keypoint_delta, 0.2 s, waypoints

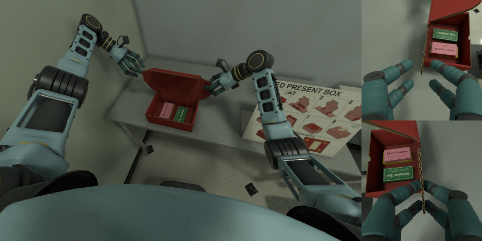R 136 410 435, -59 77 25, 38 -1 92, 0, tips 19 -6 131, 19 6 130, -19 8 130, -19 -4 130. L -208 376 530, 64 77 -7, -12 1 -99, 26, tips 19 21 131, 19 -21 131, -19 -21 131, -19 21 131. Base. Head 8 58. Camera 1371, 0 85 53, 100 0 0

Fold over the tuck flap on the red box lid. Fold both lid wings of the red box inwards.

R500499500501501500501501500t500524485i500466473m500465473r500530478 L507508498500500500500500500t500500500i500500500m500500500r500500500
